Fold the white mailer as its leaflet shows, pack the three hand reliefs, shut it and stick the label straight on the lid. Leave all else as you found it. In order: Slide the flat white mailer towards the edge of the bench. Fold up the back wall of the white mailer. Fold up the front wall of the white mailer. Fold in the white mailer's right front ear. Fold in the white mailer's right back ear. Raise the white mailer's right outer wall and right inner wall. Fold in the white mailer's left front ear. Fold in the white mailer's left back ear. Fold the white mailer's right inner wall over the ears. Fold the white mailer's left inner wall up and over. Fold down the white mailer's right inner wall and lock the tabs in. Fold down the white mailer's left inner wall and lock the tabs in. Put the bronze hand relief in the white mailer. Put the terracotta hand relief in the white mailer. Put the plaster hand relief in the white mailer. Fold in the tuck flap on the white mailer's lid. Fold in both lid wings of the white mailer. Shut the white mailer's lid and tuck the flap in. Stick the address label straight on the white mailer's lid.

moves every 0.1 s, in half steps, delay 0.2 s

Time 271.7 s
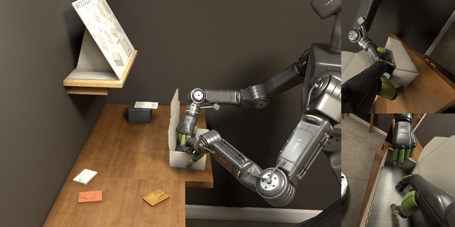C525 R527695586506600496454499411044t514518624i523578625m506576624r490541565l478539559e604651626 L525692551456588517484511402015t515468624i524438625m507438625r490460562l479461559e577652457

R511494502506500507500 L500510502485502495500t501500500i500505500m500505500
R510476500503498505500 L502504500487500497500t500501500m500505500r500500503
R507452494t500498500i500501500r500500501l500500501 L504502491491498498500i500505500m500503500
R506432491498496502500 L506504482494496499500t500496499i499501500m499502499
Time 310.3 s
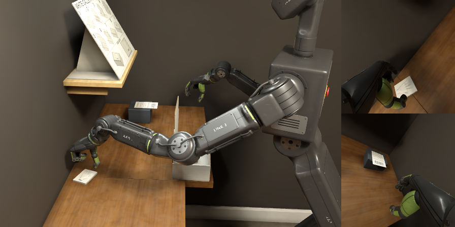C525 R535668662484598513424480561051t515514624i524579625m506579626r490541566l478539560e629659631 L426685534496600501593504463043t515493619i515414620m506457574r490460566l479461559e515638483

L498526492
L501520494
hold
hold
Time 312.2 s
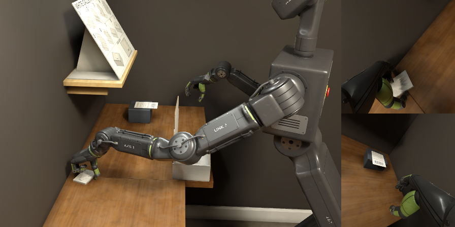C525 R535668662484598513424480561051t515514624i524579625m506579626r490541566l478539560e629659631 L425697533496600502593504463043t515493619i515414620m506457574r490460566l479461559e516639487

Lt501500500
hold
hold
L503514497t501494493i500505493
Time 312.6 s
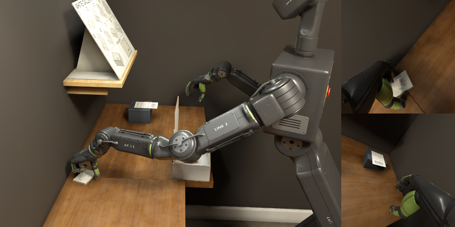C525 R535668662484598512424480561051t515514624i524579625m506579626r490541566l478539560e629659631 L425697533496600501593504463043t515493618i515414620m506457574r490460566l479461559e516639488

L503520497
L502520498t501495492i500504492
L502514498t501495494i501504493
Lt500499501i500501501
Lt500497503i500503503m500500498r500500498l500500499
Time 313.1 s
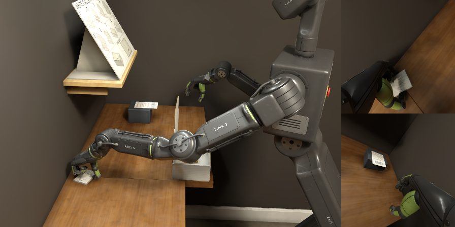C525 R535668662484598512424480561051t515514624i524579625m506579626r490541566l478539560e629659631 L425699532496600501593504463035t515487610i515419611m506457574r490460566l479461559e516639488

Li500505502m500500497r500500497l501500497
Lt501496500i501506498m500500497
Li501505498m500500497r500500497l501500497
Lm500500497r500500497
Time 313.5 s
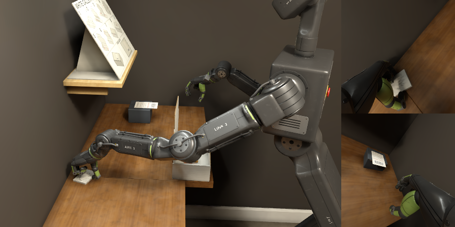C525 R535668662484598512424480561051t515514624i524579625m506579626r490541566l478539560e629659631 L425699533496600502593505463034t515486610i515419613m506457572r491460564l479461557e516639488

Lt501494500i501506499m500500497l500500498
L503504497t501488499i502513497m500500497r499499498l500499498
L503500497t502481497i503519494m500500497r499499498
L502494498t502480497i503519494m500500497r500499497l500499498
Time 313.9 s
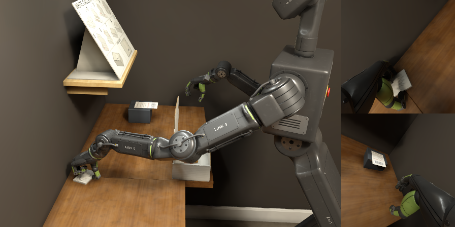C525 R535668662484598512424480561051t515514624i524579625m506579626r490541566l478539560e629659631 L425699533496600501593504463033t515486609i516420612m506456568r491460561l479461555e516639488

L502486498t502480496
L503480495m500499498r500499498l500499498
L503472497t501482496i502520494m500499498r499499498
L503464497
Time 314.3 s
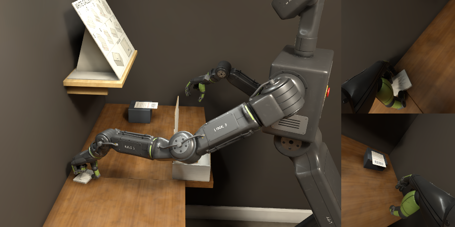C525 R535668662484598513424480561051t515514624i524579625m506579626r490541566l478539560e629659631 L425698533496600501593504463030t516484610i516421612m506456565r490459558l479459552e516639487

L502458500
L502452498
L502452498
L502468500
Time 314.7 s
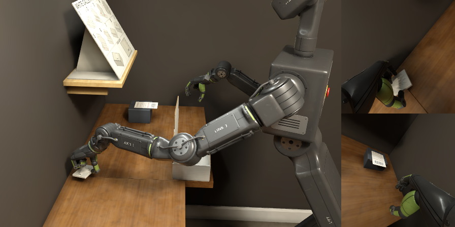C525 R535668662484598513424480561051t515514624i524579625m506579626r490541566l478539560e629659631 L425690532496600501593505463031t516484610i515421612m506455563r490458556l478459551e515639484

L502486500
hold
hold
B499500501
